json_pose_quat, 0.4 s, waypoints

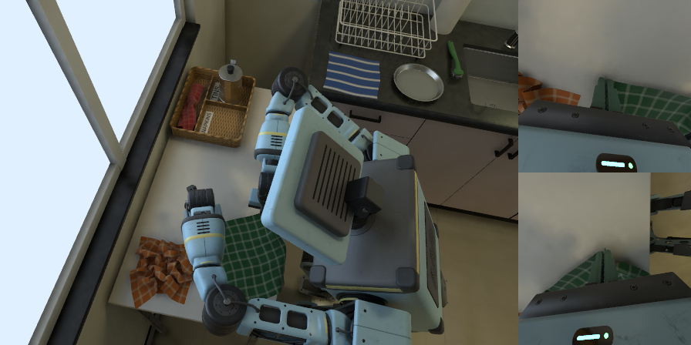R 362 -95 32, 1 -1 -100, -100 1 -1, 2. L 543 -7 13, 0 -1 -100, -90 -43 0, 2. Base. Camera 368 420 1183, 3 -50 -87, -98 -19 7
{"right": {"position": [0.362, -0.095, 0.032], "rotation": [0.000, 0.704, -0.710, 0.005], "gripper": 0.002}, "left": {"position": [0.543, -0.007, 0.013], "rotation": [0.001, 0.846, -0.533, 0.002], "gripper": 0.002}, "base": [0.000, 0.000, 0.000]}

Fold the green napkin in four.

{"right": {"position": [0.363, -0.096, 0.034], "rotation": [0.000, 0.716, -0.698, 0.005], "gripper": 0.003}, "left": {"position": [0.542, -0.007, 0.017], "rotation": [0.003, 0.851, -0.525, -0.001], "gripper": 0.001}}
